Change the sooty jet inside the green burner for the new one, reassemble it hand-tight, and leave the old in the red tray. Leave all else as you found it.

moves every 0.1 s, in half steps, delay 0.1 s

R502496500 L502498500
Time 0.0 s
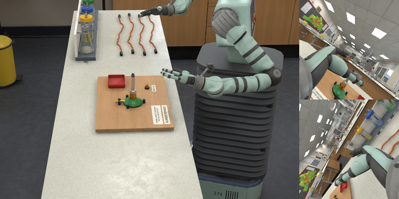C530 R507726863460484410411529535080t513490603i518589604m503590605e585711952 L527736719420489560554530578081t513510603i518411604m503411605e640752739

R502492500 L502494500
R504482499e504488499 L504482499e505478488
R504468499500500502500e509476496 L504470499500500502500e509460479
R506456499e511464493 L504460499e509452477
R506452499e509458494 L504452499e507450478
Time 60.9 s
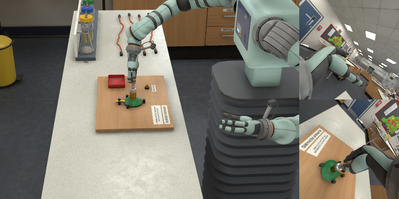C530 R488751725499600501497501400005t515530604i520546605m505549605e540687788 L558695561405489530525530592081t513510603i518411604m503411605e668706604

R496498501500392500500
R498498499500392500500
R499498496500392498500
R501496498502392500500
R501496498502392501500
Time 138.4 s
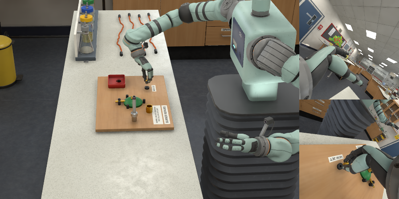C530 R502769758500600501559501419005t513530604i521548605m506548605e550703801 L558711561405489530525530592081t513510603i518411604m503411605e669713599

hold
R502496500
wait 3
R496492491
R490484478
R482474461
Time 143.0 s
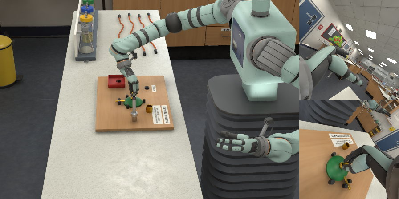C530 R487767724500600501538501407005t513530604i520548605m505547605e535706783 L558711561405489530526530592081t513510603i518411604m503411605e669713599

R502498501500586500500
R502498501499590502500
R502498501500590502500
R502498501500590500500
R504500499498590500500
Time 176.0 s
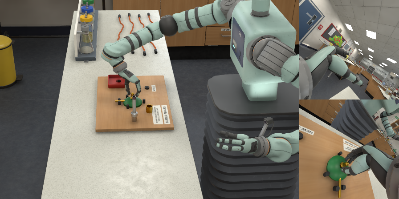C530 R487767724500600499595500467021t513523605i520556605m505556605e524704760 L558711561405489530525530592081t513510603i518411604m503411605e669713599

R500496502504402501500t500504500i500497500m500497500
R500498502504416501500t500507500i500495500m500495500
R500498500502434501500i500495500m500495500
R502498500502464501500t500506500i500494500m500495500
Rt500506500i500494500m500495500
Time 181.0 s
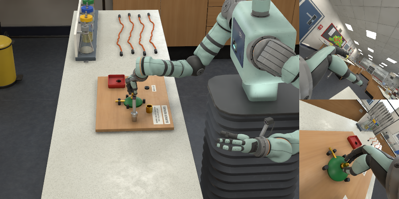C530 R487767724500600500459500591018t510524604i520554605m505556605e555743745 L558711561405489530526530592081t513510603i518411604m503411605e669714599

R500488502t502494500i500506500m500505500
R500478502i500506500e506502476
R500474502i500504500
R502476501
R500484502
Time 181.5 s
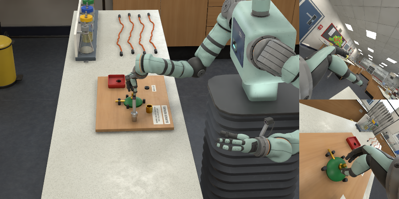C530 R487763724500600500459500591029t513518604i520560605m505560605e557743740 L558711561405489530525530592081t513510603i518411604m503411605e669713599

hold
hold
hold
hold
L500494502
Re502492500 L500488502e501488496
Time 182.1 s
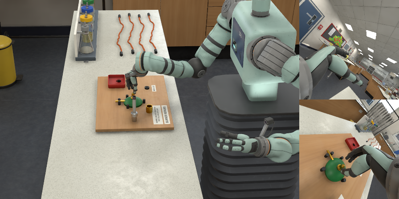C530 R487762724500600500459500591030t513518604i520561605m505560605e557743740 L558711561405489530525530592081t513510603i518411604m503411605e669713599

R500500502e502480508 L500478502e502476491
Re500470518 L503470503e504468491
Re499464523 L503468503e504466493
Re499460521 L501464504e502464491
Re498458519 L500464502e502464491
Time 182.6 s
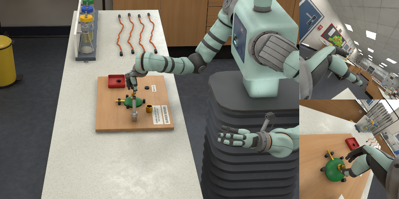C530 R487762724500600500459500591030t513518604i520561605m505560605e557737743 L558705561405489530525530592081t513510603i518411604m503411605e670707597

R500498502e498460517 L500468502e502466493
Re497466513 L499472502e501470494
R500496502e498476509 L499478502e501478494
Re499488504 L500486502e501486494
R500498502 L500494502e501494496
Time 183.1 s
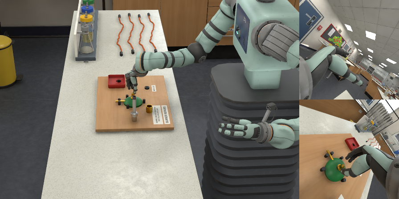C530 R487762724500600500459500591030t513518604i520561605m505561605e556727747 L558698561405489530525530592081t513510603i518411604m503411605e670698595

Le500500498
hold
hold
hold
R506496501499500502500t500494500i500506500m500506500
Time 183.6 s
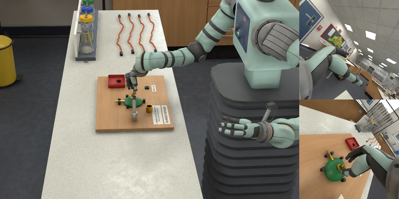C530 R487762724500600500459500591030t513518604i520561605m505561605e556727747 L558697561405489530526530592081t513510603i518411604m503411605e671697595

R514496497496496507500t500493500i500507500m500507500
R525494492493492514500
R535494491490490519500
R539494490487488522500
R540494488487486524500e548516544
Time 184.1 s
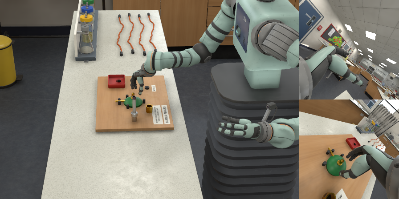C530 R494761721486599492452500588043t513511604i520567605m505567605e565731755 L558697561405489530526530592081t513510603i518411604m503411605e671697595

R540494488485486524500e546512546
R540494488485486522500
R540496488484486520500
R540496488484486520500e539498550
R540496488482486521500e545500542
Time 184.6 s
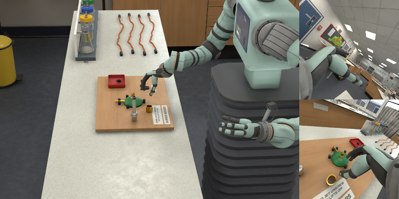C530 R504760717468592477442500581043t513511604i520567605m505567605e574733766 L558697561405489530526530592081t513510603i518411604m503411605e671698595

R536496489482486521500e548500537
R531500492485490516500e540498529
R523504494490492511500e528496522
R512506497495494505500e515496513
R502506500
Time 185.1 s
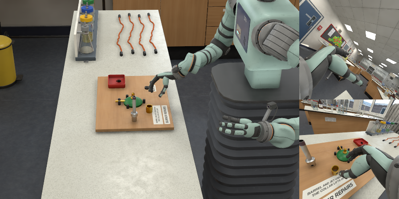C530 R512760714458582462433500575043t513511604i520567605m505567605e586732775 L558697561405489530525530592081t513510603i518411604m503411605e671697595

R498504500
hold
hold
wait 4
R496500501
hold
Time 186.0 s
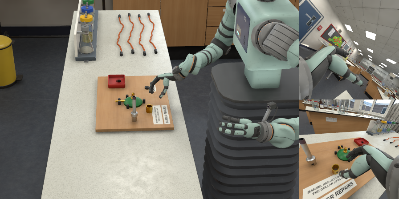C530 R512761714458582462433500574043t513511604i520567605m505567605e586732775 L558697561405489530525530592081t513510603i518411604m503411605e671697595

hold
R499498502
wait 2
R498504499
R495510495
R490520492
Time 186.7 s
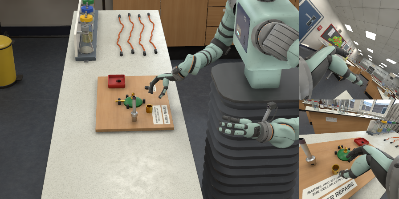C530 R512762713458582462433500574043t513511604i520567605m505567605e586732775 L558697561405489530525530592081t513510603i518411604m503411605e671697595

R485528487t500502500i500498500m500498500
R482532486t500505500
R482532486498500500500t500502500
R485528487
R487524489t500499500e501508477
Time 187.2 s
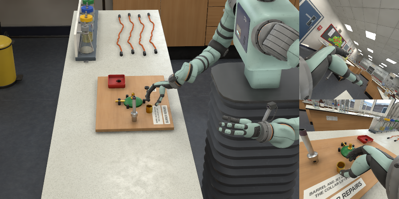C530 R508770709458582461433501574039t513514604i520566605m505566605e582733771 L558697561405489530525530592081t513510603i518411604m503411605e671697595

R490516492e509510477
R493510496e506508484
hold
hold
Rt500502500i500497500m500498500
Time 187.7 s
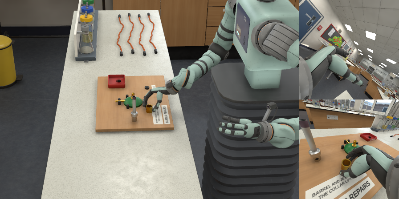C530 R506774708458582461433501574040t513513604i520566605m505566605e584735767 L558697561405489530525530592081t513510603i518411604m503411605e671698595

Rt500505500i500495500m500495500
Ri500495500
Rt500504500i500495500m500495500
Rt500504500i500495500m500495500
Ri500495500m500495500
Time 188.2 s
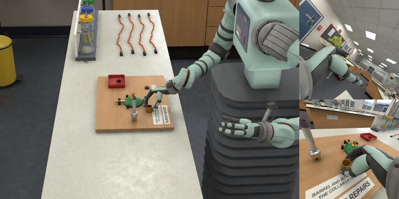C530 R506774708458582461433501574028t513519604i520559605m505559605e584735767 L558697561405489530525530592081t513510603i518411604m503411605e671698595

Rt500504500i500495500m500495500
Rt500499500i499500500m500495500
Rt500503500i499499500m500499500
Rt500508498i499497499m500499499
Rt501511498i500496499m500498499
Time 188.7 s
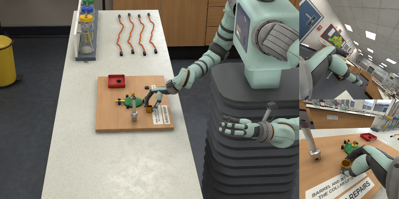C530 R506774708458582461433501574024t513520604i520556605m505556605e584735767 L558697561405489530525530592081t513510603i518411604m503411605e671698595

Rt500508498m500498499
Rt501508499i500495499m500496499
hold
hold
R500490502
R499480502
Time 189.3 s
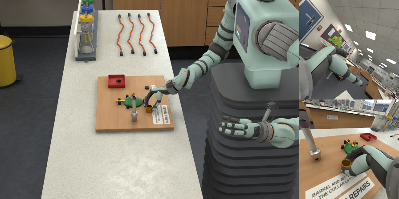C530 R506773708458582461433501574023t513520605i520556605m505556605e584735767 L558697561405489530525530592081t513510603i518411604m503411605e671698595

R492464508500502500500
R485450514500506500500
R473446525500510500500t500509498i499495499e491498496
R462448536500512502500t501511497m500496498e482496500
R455460542500514502500t501512497i499494498m500495498e478494501
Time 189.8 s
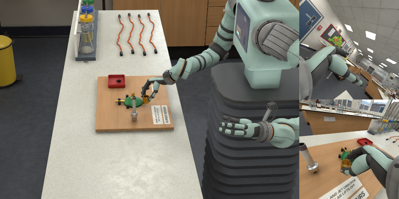C530 R500761713455582464438500579023t513521605i520556605m506556605e582735767 L558697561405489530525530592081t513510603i518411604m503411605e671697595

R449474545500514500500t501511497
R451488545500512500500
R457498542500510500500
R470502530
R483500516500504500500
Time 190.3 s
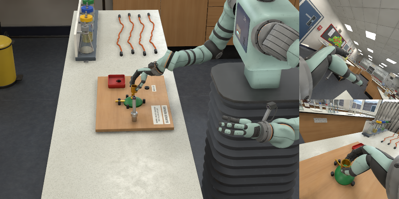C530 R488758724452582469446501584022t513521604i520556605m506556605e576733768 L558697561405489530525530592081t513510603i518411604m503411605e671697595

R494498508
R499498502
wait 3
R500502502
R501506504
R501514504
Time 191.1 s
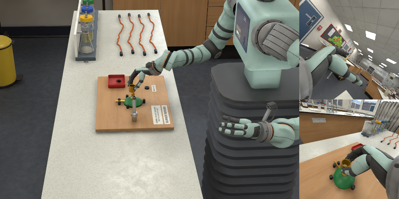C530 R487759725452582469447501585022t513521604i520556605m506556605e576733768 L558697561405489530525530592081t513510603i518411604m503411605e671697595

R503520503
R501524504e500496508
R500526502e498496509
R500522502
R500516502
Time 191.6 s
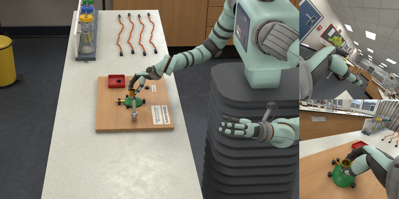C530 R488766725451582469447500585022t513521604i520556605m506556605e576732769 L558697561405489530525530592081t513510603i518411604m503411605e671697595

R500510502
R500504500t501508498i499496499m500496499
Rt500503500i500499500m500499500
Rt500499500i500501500m500501500
Rt500499500i500501500m500502500
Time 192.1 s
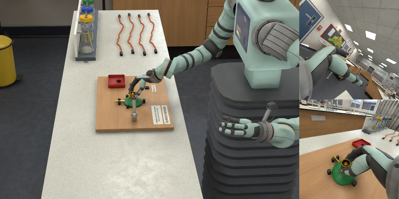C530 R488768725452582469447501585024t513520605i520556605m506556605e577732769 L558697561405489530525530592081t513510603i518411604m503411605e671697595

Rt500499500i500502500m500502500
Rt500498500i500503500m500503500
Rt500495500i500506500m500506500
Rt500494500i500506500m500507500
R499500502t500496500i500505500
hold
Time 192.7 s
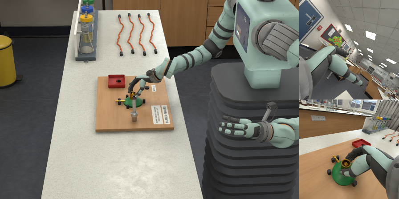C530 R488768725452582469447501585037t513514605i520563605m506563605e577732769 L558697561405489530525530592081t513510603i518411604m503411605e671697595

hold
hold
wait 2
R500490500
R500478500500498500500
R500466498501492498500
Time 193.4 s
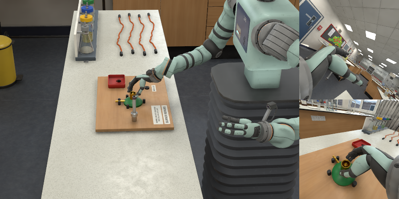C530 R488766725452582469447500585039t513513605i520565605m506565605e577732769 L558697561405489530525530592081t513510603i518411604m503411605e671697595

R499456496505482495500t500504500i500497500m500497500e484488518
R496452491510464489500t500506500i500495500m500495500e469476534
R494454485517448484500t500503500i500498500m500498500e455464544
R495454481520438483500t500505499i500498499m499498499e446452546
R496456476524432482500t500502500i500498500m500498500e439444544
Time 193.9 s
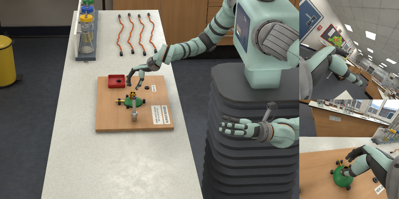C530 R488755722471589465423499563032t513517605i520561605m506562605e570727776 L558697561405489530525530592081t513510603i518411604m503411605e671698595

R496456474527430485500t500503500m500498500e437440536
R498458474528430489500t500506499i500497500m500497500e439440529
R499460471525428494500t500499500i500499500m500499500
R500466467524426496500t500498500
R499478463518422500500i500501500m500501500
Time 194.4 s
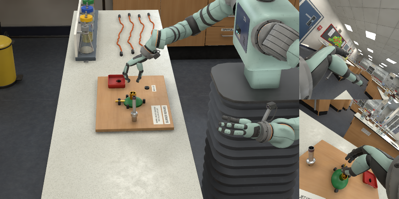C530 R488745715499598481400499501025t513521604i520559605m505559605e554712785 L558697561405489530526530592081t513510603i518411604m503411605e671698595

R500490459513418503500
R501494454507416504500
R501498452505414503500
R503500452505414503500
R503500452503414505500
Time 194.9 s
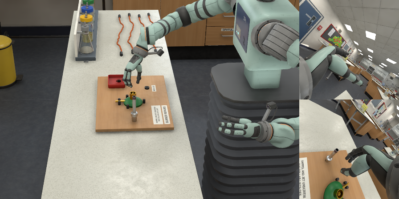C530 R489743703505600495430501429028t513519604i520559605m505560605e543701784 L558697561405489530525530592081t513510603i518411604m503411605e671698595

R503498452501414506500e466492453
R503498454501418506500e469500442
R503500460499428506500
R503502468499442504500
R504502483499464504500
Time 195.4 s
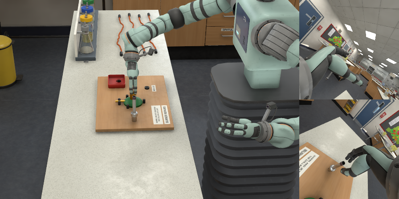C530 R489744690501600500502500400028t513519604i520560605m505560605e533698768 L558697561405489530525530592081t513510603i518411604m503411605e671697595

R502502493500482502500
hold
hold
hold
hold
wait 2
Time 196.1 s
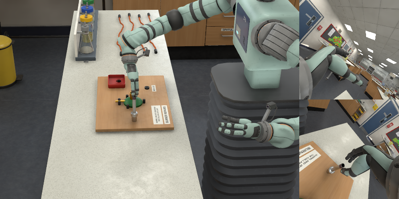C530 R490745689501600500510500401028t513519604i520560605m505560605e532698766 L558697561405489530526530592081t513510603i518411604m503411605e671697595

hold
R502496501
hold
R502498501
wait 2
R500504502
R500514502t500502500i500498500m500498500
R500526502t500504500i500499500m500499500
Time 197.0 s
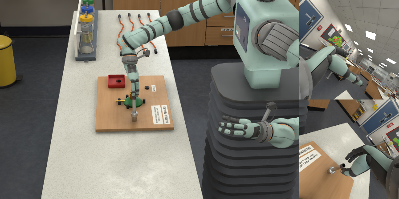C530 R490746689501600500510500401028t513519604i520559605m505560605e532698766 L558697561405489530526530592081t513510603i518411604m503411605e671697595

R500536502t500502500m500498500
R501542504t500503500i500499500
R501542504t500508498i500496499m500496499
R500530502t500499500i500499500m500500501
R502518501m500501500
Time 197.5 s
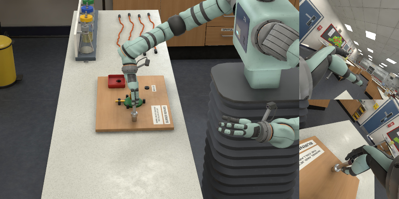C530 R490757689501600500510500401018t513525603i520556605m505556605e535704763 L558697561405489530526530592081t513510603i518411604m503411605e671697595

hold
R500500500
Rt500502500i500498500m500497500
R500496502t500504500i500496500m500496500
Rt500504500m500496500
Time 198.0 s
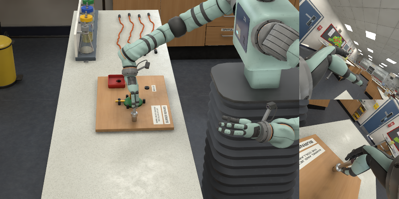C530 R490759689501600500510500401022t513522604i520556605m505557605e535704762 L558697561405489530525530592081t513510603i518411604m503411605e671697595

Rt500504500i500496500m500496500
Rt500503500i500496500m500496500
Rt500503500i500496500m500496500
Rt500503500i500496500m500495500
Rt500504500i500496500m500495500
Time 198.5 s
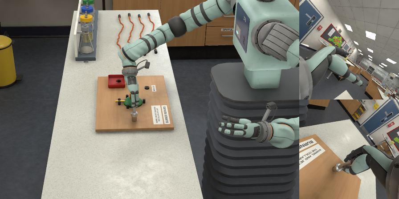C530 R490759689501600500510500401011t513527604i520550605m505551605e535704762 L558697561405489530526530592081t513510603i518411604m503411605e671697595

Rt500499500i500496500m500501500
Rt500501500i500498500m500499500
Rt500506498i499499499m500497498
Rt501511497i499497499m499494498
Rt501509497i499498499m500496498
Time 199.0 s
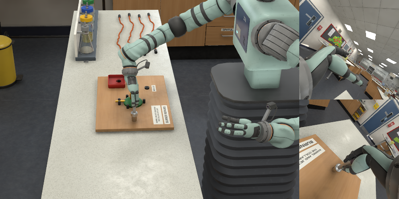C530 R490759689501600500510500401008t513528604i520548605m506549605e535704762 L558697561405489530525530592081t513510603i518411604m503411605e671697595

Rt501509497i499496498m500495498
hold
hold
R500488502i499496499
R501478504500498500500
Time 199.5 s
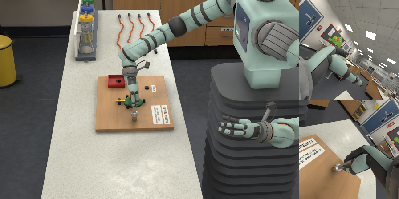C530 R490758689500600500510500401007t513529604i520548605m506549605e535704762 L558697561405489530526530592081t513510603i518411604m503411605e671697595

R500464510498494500500
R499452523498486500500
R499448546500474500500t500510497
R497450565500462500500t500511496i499495498m499494497
R496454575500450500500t501512496i499494498m499493497
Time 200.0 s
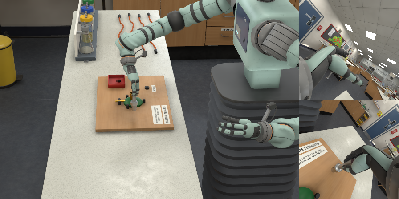C530 R489746698500600500529500404007t513529604i520548605m506549605e533698768 L558697561405489530526530592081t513510603i518411604m503411605e671697595

R495464581502442500500
R495476581501436498500
R494488578500432498500
R495496571500436500500
R496500561502444500500
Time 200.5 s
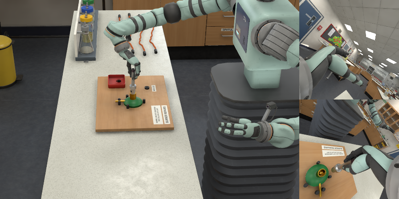C530 R488741719500600499578499437006t513529604i520547605m505548605e529690768 L558697561405489530526530592081t513510603i518411604m503411605e671697595

R500502541502462500500
R501502522502480500500
hold
hold
hold
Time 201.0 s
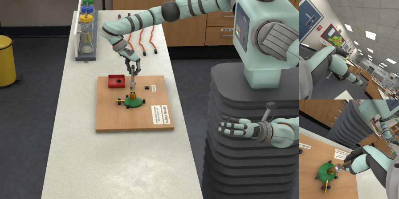C530 R487742725500600500588500453006t513529604i520547605m505548605e528688767 L558697561405489530526530592081t513510603i518411604m503411605e671697595

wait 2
R500498502
R500500502
R502502501500500498500
R502502501499500496500
R500504502497500497500
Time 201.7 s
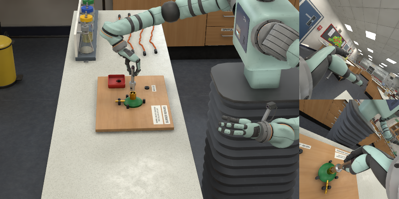C530 R487743725502600500588499453006t513529604i520547605m505548605e528689765 L558697561405489530526530592081t513510603i518411604m503411605e671697595

R500506500497500497500
R500506500
R500506502
R502508501
R502508501
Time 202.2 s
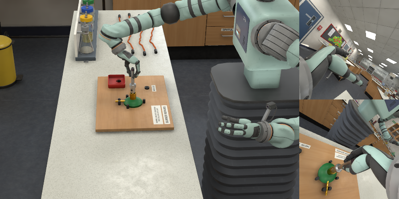C530 R487745725504600499588496453006t513529604i520547605m505548605e527689764 L558697561405489530526530592081t513510603i518411604m503411605e671697595

R500504502
R500500502
hold
R502498500
hold
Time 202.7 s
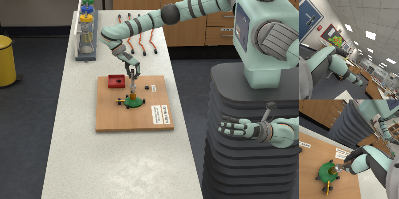C530 R487747725504600499588496453006t513529604i520547605m505548605e528690763 L558697561405489530526530592081t513510603i518411604m503411605e671697595

hold
R500500502
R500504502
R502508501
R502510501
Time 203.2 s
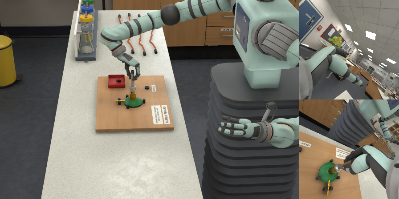C530 R487749725504600499588496453006t513529604i520547605m505548605e528691762 L558697561405489530526530592081t513510603i518411604m503411605e671697595

R502510501
R500508502
R500504502
R502500501
R502500501
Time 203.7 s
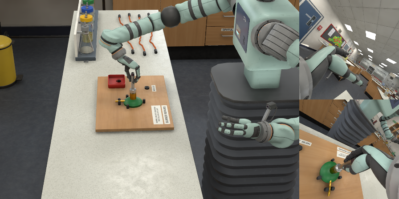C530 R487751725504600499588496453006t513529604i520547605m505549605e528692761 L558697561405489530525530592081t513510603i518411604m503411605e671697595

hold
hold
R500498502500516500500
R500498502500536500500
R500498502500562500500
R500500502500584500500
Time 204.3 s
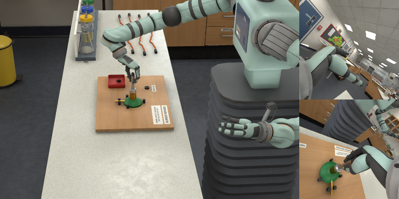C530 R487751725503600498572497431006t512529604i520547605m505549605e531694768 L558697561405489530526530592081t513510603i518411604m503411605e671697595

R501500504500594502500
R501498504500598502500
R501500504500598500500
R500500502500598500500e556502569
R500500502500598502500
